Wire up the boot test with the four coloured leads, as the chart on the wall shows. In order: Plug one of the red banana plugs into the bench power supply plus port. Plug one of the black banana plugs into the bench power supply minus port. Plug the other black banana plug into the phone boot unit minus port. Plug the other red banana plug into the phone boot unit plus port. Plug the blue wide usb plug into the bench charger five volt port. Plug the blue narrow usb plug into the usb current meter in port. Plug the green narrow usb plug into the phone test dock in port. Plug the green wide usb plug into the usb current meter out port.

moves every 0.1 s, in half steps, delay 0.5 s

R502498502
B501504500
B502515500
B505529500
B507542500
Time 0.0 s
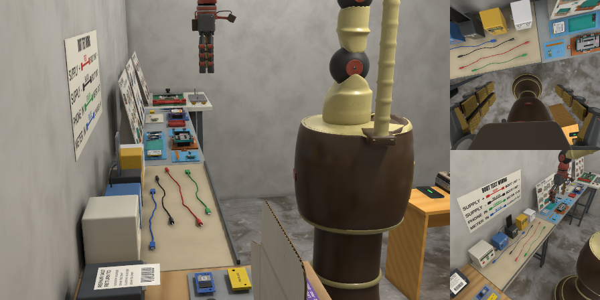C515 R484544651499600500500500600132e581433654

B509552500
B510558501
B510559501
B509555500
B507547500
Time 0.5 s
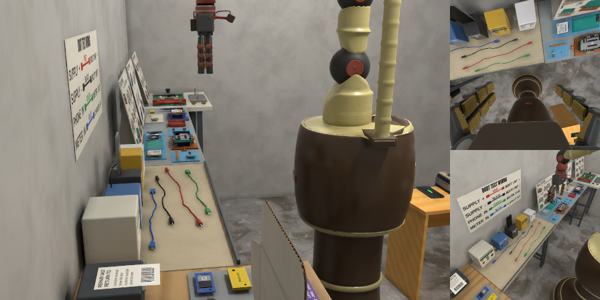C515 R483544644499600500500500600132e580433648

B506536500
B504522500
hold
R503496508
hold
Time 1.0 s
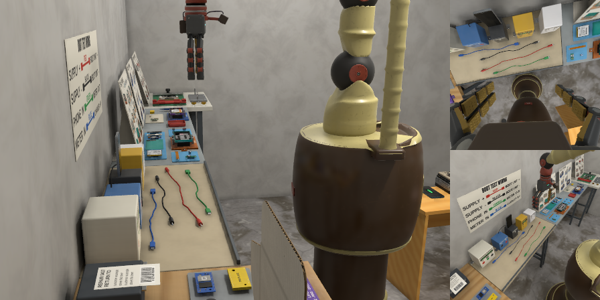C515 R477544612499600501500499600132e575433619

hold
hold
hold
hold
hold
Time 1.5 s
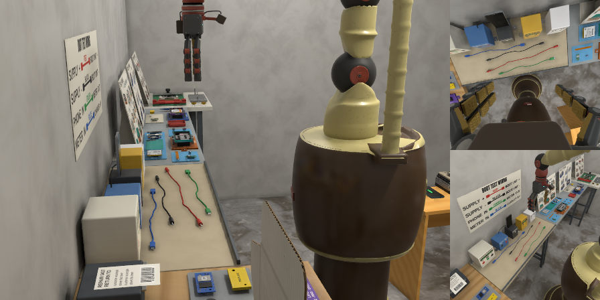C515 R476544606499600500500500600132e573433609

R504506496500492500460
R502518482500482500460
R502540464500466500460
R503558447498452500500
R503576433498438500500
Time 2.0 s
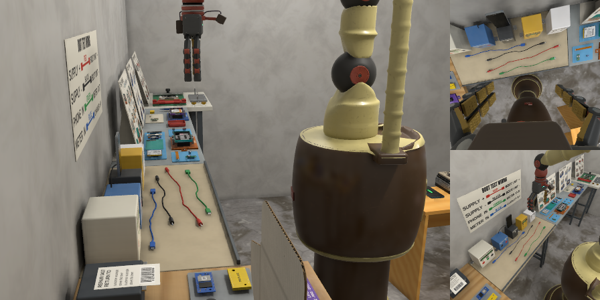C515 R476544605499600501500499600132e573433608

R504584425498430502500
R506588423498426502460
R506588423496426500460
R504588423496426500460
R502588423496426500460
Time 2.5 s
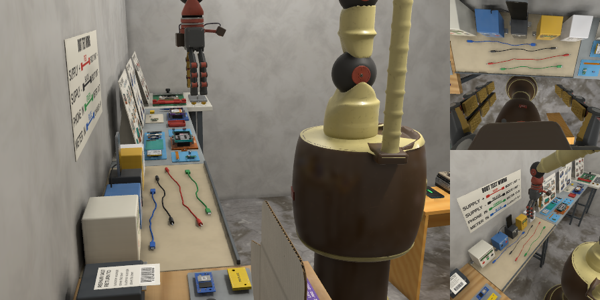C515 R476554596500600501471499596129e569435607

R504588421498426500460
R504588421498426502466
R504586423496428502500
R505584431496432500500
R502580445496444500500
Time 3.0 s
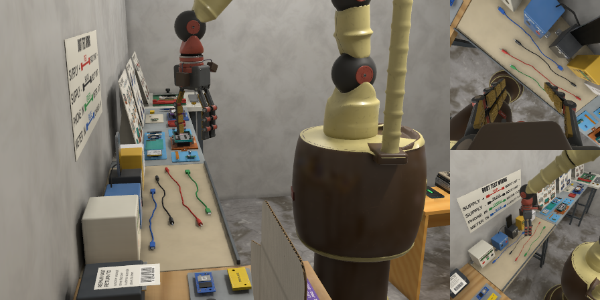C515 R477578575500600501417500555086e555441599

R502576462498456502500
R502572476498468502500
R502566484496478502500
R501550492496486500500
R502530496498492500500
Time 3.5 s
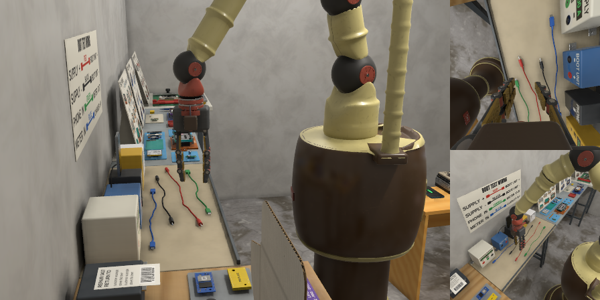C515 R477600556501600501400501499048e540452585

R500512500
hold
hold
hold
R502496502
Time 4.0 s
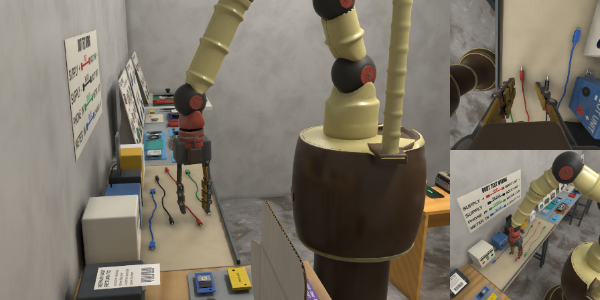C515 R478619549501600500404501471048e530463576

hold
R502494502
R504492502
hold
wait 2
R500498502500500500477
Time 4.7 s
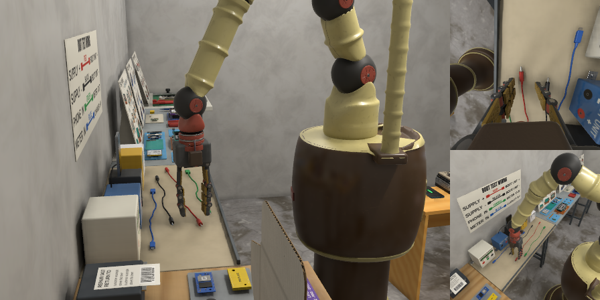C515 R477621548500600500405500470048e529465576

R504498502
R506500501
R510502499500500502500
R510504497
R510504497
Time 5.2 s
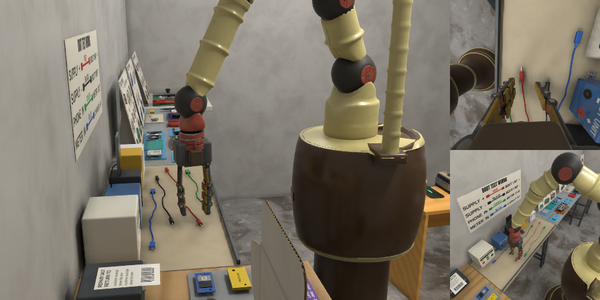C515 R478621548500600500405500470048e530464576

R508504499
R506506501
R504508502
R504508500
R502506500
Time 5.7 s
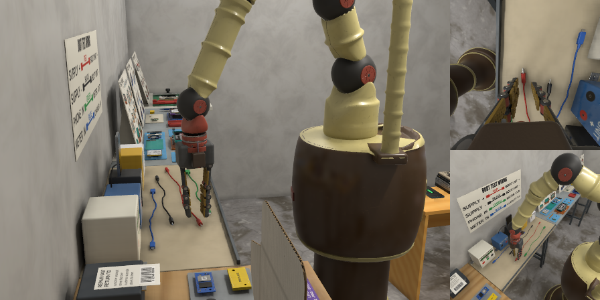C515 R479622548500600500405500470026e530465575

R502506502
R502508502
R502508502
R502506502
R502504502
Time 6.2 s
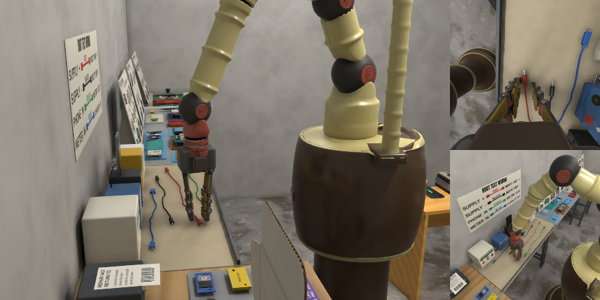C515 R480625547500600500405500470025e529466574

R502496502
hold
hold
hold
hold
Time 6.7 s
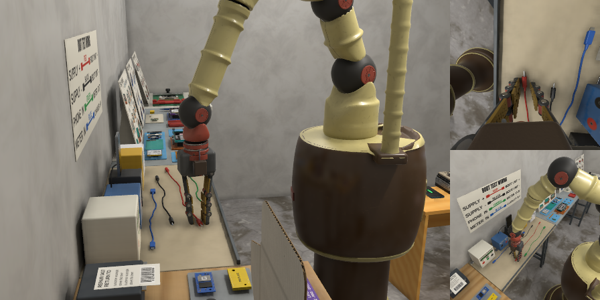C515 R480627547500600500405500470025e528468573

hold
R504496504
R502494504
R502498504
R500502504
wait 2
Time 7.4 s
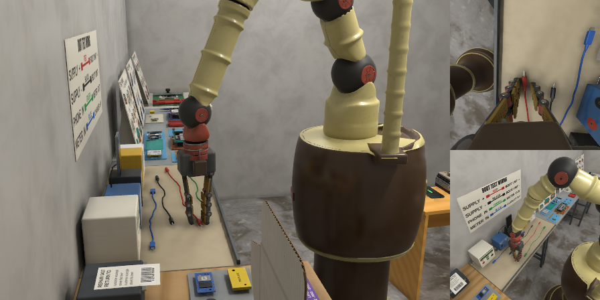C515 R480627547500600500405500470025e528468573

hold
R502500502500500500490
R502500502500500500490
R502500502500500500490
hold
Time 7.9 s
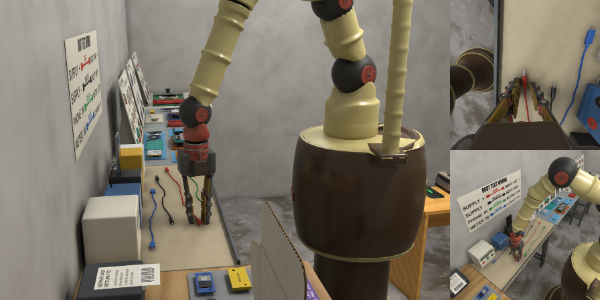C515 R480627547500600500405500470025e528468574

hold
R502500502500500500477
R504500504
hold
hold
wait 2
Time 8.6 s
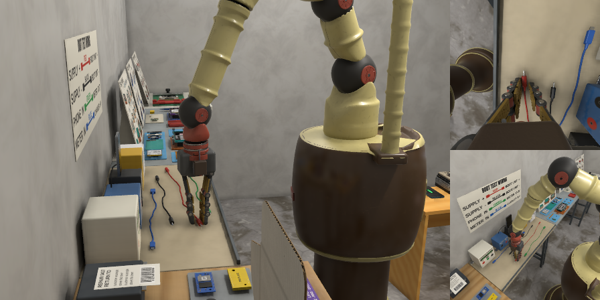C515 R480627547499600500405499470015e528468574

hold
hold
hold
hold
hold
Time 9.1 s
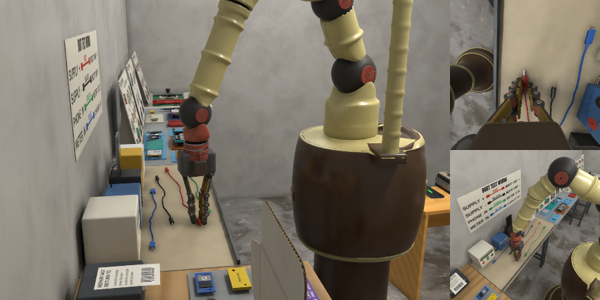C515 R480627548499600500405499470011e528468574

R502486500500506500500
R501474494500516500500
R496454482500532500500
R495446470502546500500
R489456451500558500500
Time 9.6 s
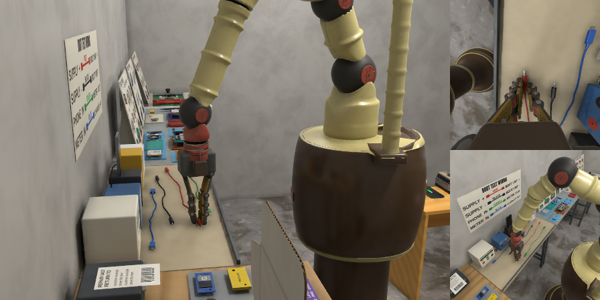C515 R480627548499600500405499470010e528468574

R489478435500566500500
R488494427498570500500
R486496425498570500500
R488496427498570500500
R490494425498570502500
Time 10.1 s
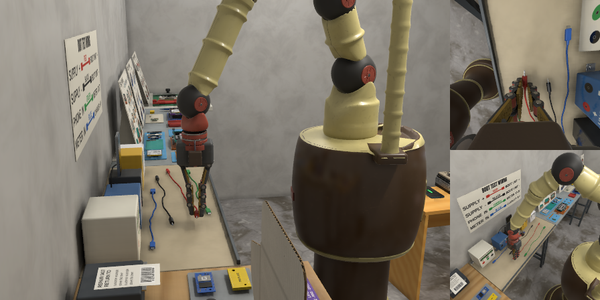C515 R479618542499600500400499497010e532464574

R490496425498570502500
R488498427498570502500
R487498429498570502500
R483496431498566504500
R479498448498554502500
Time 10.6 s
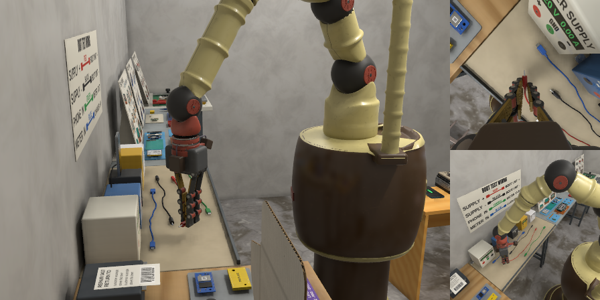C515 R476617522500600500418500557010e531467564

R472500465498542502500
R472498481498528502500
R479498492498516502500
R490498501
hold
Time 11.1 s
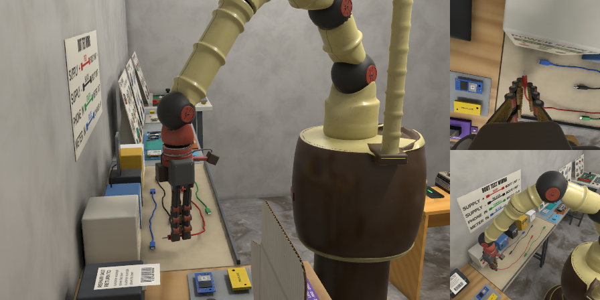C515 R472617504498600501462499592010e530474554

hold
hold
R492496497
R479496494
R473496495
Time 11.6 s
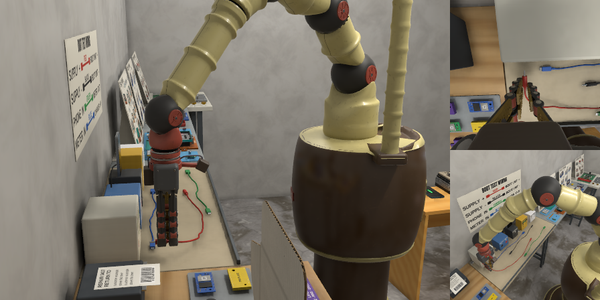C515 R466618499497600500484500599010e528478551

R476496496498500500500
R482494500
R488494501
hold
hold
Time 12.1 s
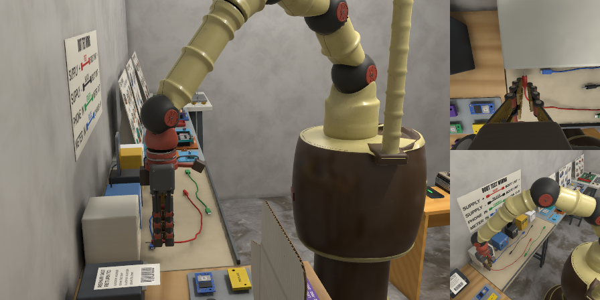C515 R463618498497600500484499599010e526480551

hold
hold
R492496501
R486494499
R482492498
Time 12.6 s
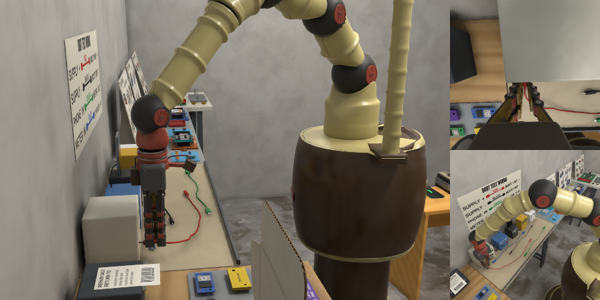C515 R460618497498600500484500599010e524482551

R480490498
R476490498
R474490497
R482490498
hold
hold
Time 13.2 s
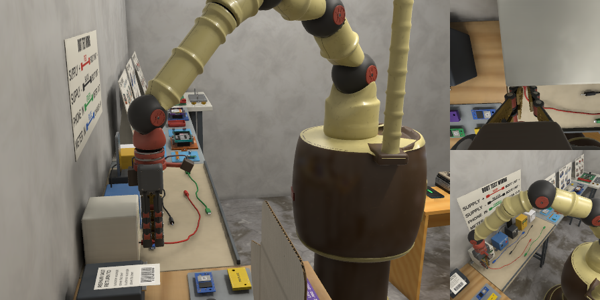C515 R458618497499600500484500599010e523483551

R492492499
R500496500
R506496501
R508498503
R508498503
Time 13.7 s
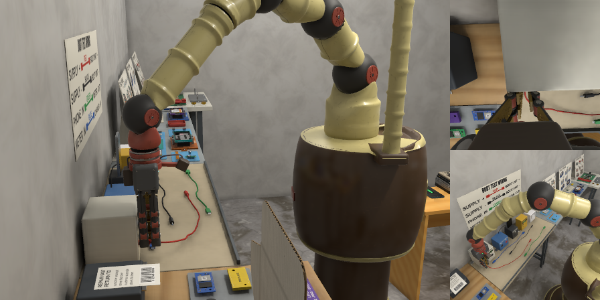C515 R457617497500600500484500599010e522485550

hold
R508496503
hold
R504494502500500500500
hold
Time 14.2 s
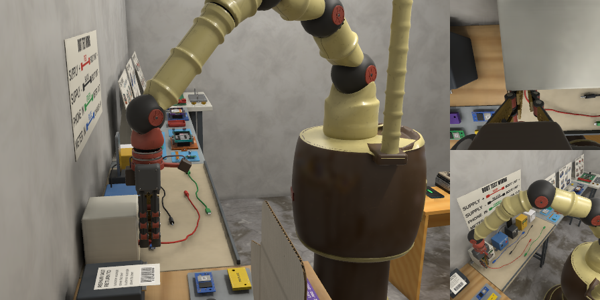C515 R457618497497600499484500599010e523483551

hold
hold
R504496502500500500514
hold
hold
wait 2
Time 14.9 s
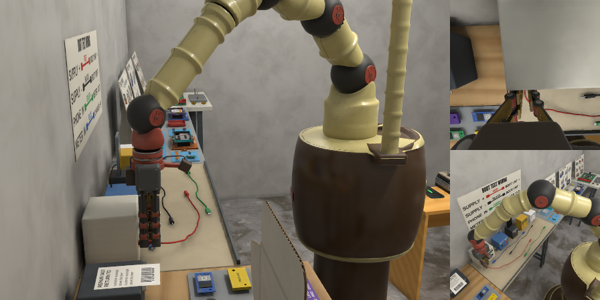C515 R457618497497600499484500599010e523483551

hold
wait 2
R502494502
R508484503500498498500
R517472504500492496500
R522456516502478496500
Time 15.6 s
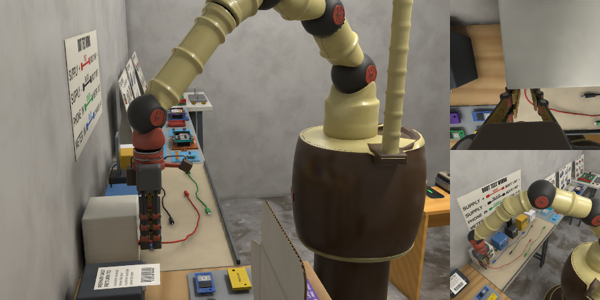C515 R457617497497600500484500599024e523483551

R522446534502462496500
R516458557500446496500
R510482575500436498500
R505500586500430498500
R503502584500428498500
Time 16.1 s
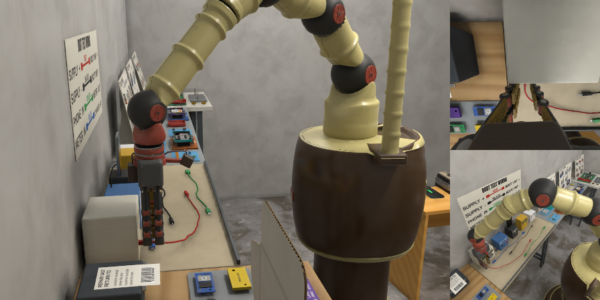C515 R459614498499600500480500598024e524481551

R503500584500428500500
R505500586500428500500
R505500586500428500500
R505500584500428500500
R504508582500430500500
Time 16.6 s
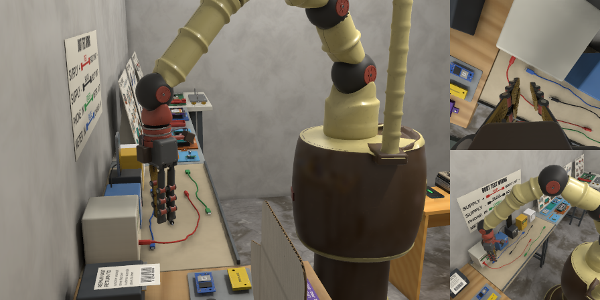C515 R462608512501600500437500578024e527472561

R504516576500434500500
R504532560500446500500
R504544542500460500500
R504542524502476500500
R503530512502488500500
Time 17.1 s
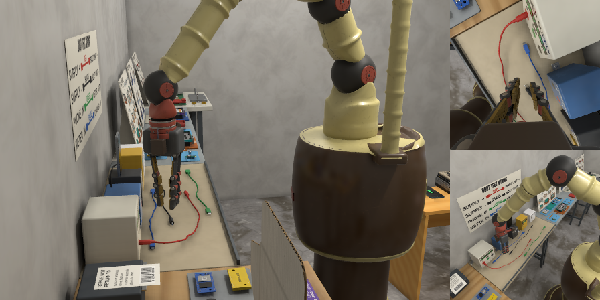C515 R462610535501600500402501522024e527466572

R502514504
R504502504500498502500
hold
hold
hold
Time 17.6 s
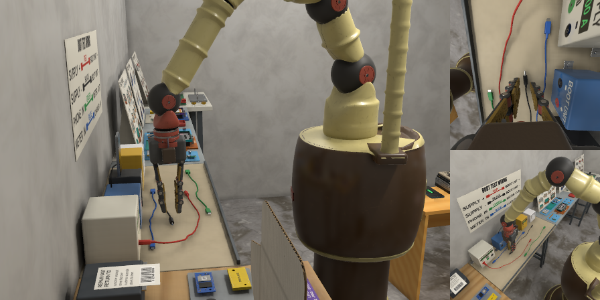C515 R462619549501600500402501479024e523469577

hold
R500498502
R498496502
R500496502
hold
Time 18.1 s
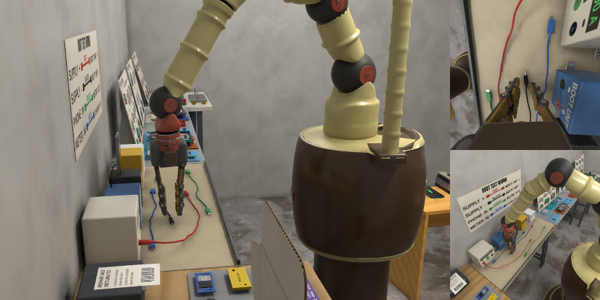C515 R462621549500600501403501476024e522470577

hold
hold
R501506506498500500500
R499514510498498500500
R499520510
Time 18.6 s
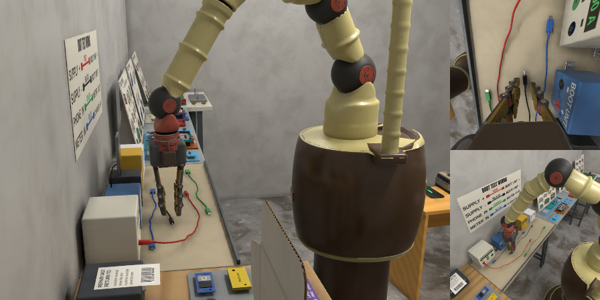C515 R462621549500600501403501476024e522470577

R499520506
R502516504
R504510502
hold
hold
hold
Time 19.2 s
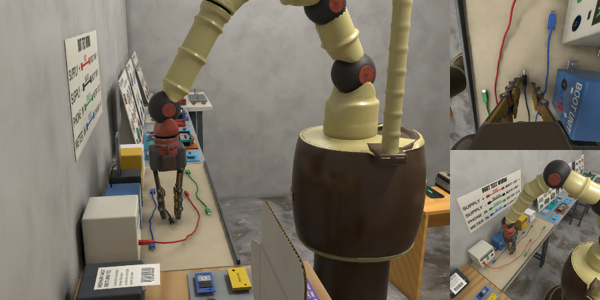C515 R461625550501600500403500475024e521472577

R502500502500500500476
hold
hold
hold
hold
R504500502
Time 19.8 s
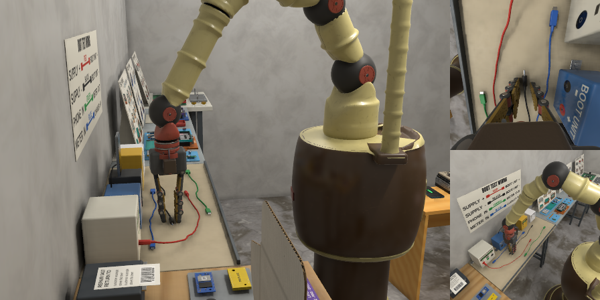C515 R461627550500600500403500475024e519474576

hold
hold
hold
hold
hold
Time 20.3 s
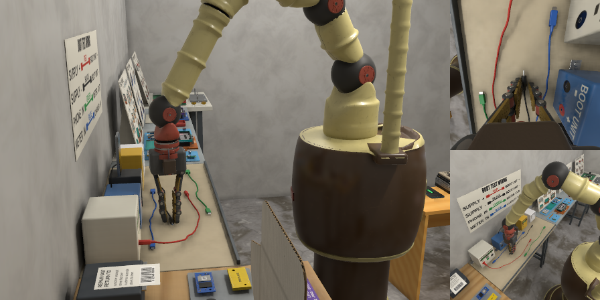C515 R461627550500600500403500475013e519474576

hold
R504482500500504500500
R504464496500512500500
R500434484500524500500
R503416468500536500500
R503430427500548500500
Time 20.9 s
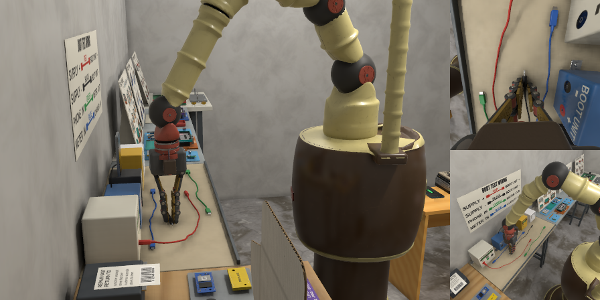C515 R461627550500600500403500476010e519474576

R507460393500554500500
R508488381502558500500
R509494393500562500500
R513496432496566500500
R515494472496570502500
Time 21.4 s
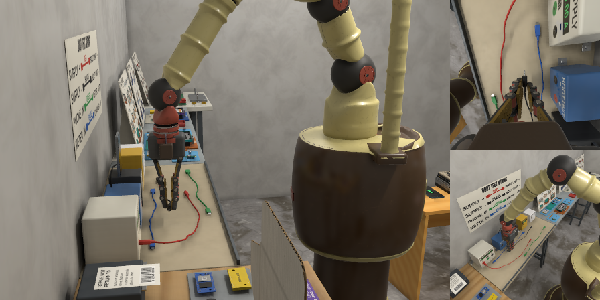C515 R462613545499600500400499496010e525467577

R518494496496574502500
R518496502496576502500
R516498500498574500500
R512502499500572500500
R498516498500562500500
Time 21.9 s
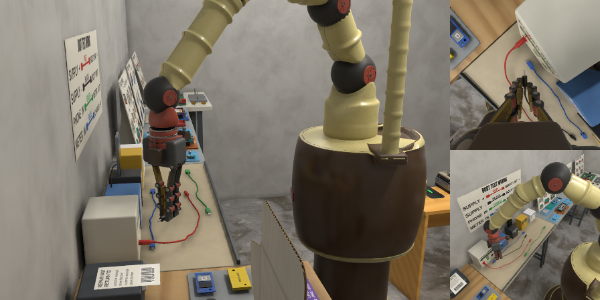C515 R464611519500600500414499551010e528470564

R484528500500548502500
R478528500500530502500
R484520500500516502500
R492506501
hold
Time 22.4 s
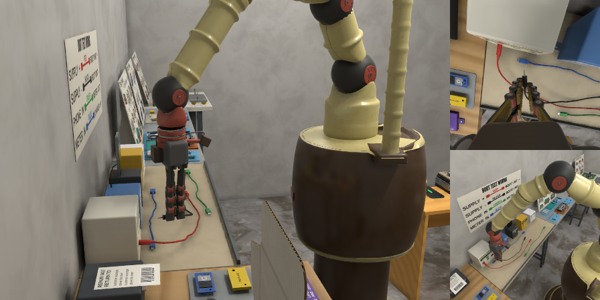C515 R468612519498600499465500594010e530468564

R502494504498500500500
hold
R502498502
R500498500
R490496499
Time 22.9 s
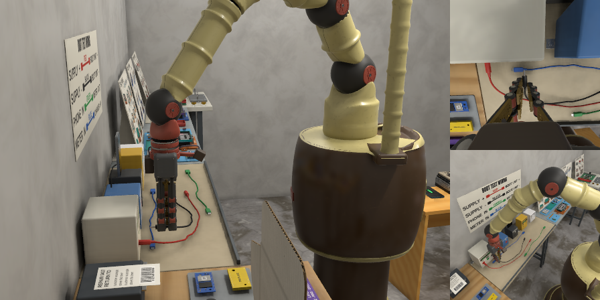C515 R463618518497600500484500599010e526474562

R480496498
R476498498502502500500
R476498498
R482496498500500502500
R488494499
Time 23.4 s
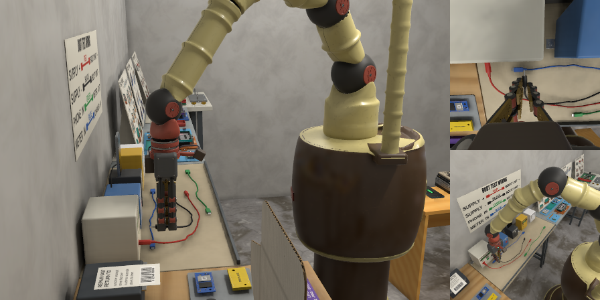C515 R463618518498600499484500599010e526474562

R492494501
hold
hold
hold
R494494501
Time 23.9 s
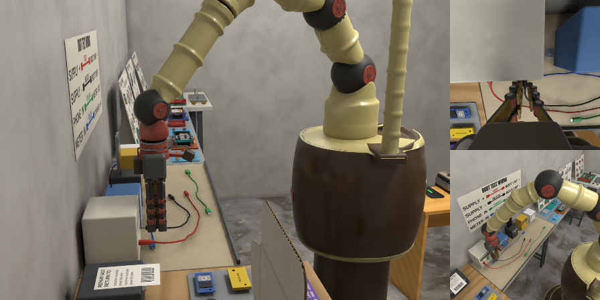C515 R458618517498600500485499599010e523477561

R488494499
R482492498
R482490498
R478490498
R476490496
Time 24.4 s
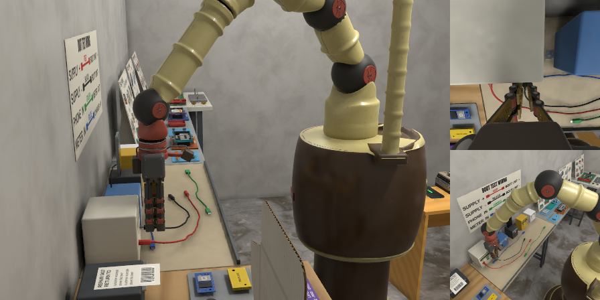C515 R457618517498600500484500599010e523477561

R478490498
R484490498
hold
R484490498
hold
